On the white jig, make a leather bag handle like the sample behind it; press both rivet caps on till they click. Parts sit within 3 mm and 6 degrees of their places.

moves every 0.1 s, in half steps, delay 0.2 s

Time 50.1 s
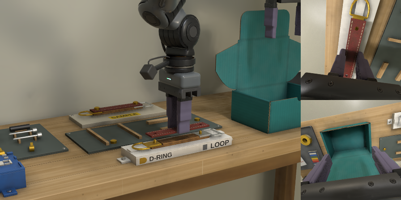C515 R584534539500600500414500448094e673490528 L515581490500600500449500586027e518467426

L499508498
L499514498
L500516500
L500512500501502502500
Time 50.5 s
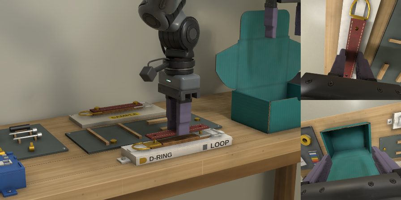C515 R584534539500600500414500448094e673490528 L515582490500600500449500586027e519467427

L500506500
L500502500500500500500
hold
hold
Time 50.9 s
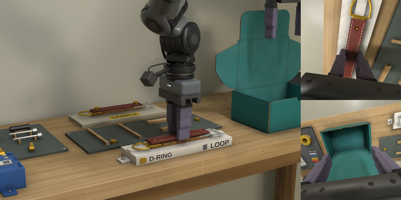C515 R584534539500600500414500448094e673490528 L515584490500600500450500586027e519468427

hold
L500504500
L500506500
L500504500
hold
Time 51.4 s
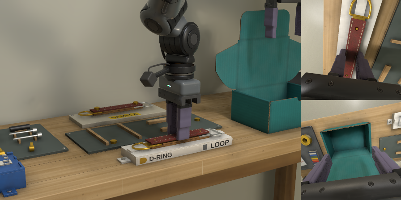C515 R584534539500600500414500448094e673490528 L515584490500600500449500586027e519469428

hold
hold
L500500500500500500510
hold
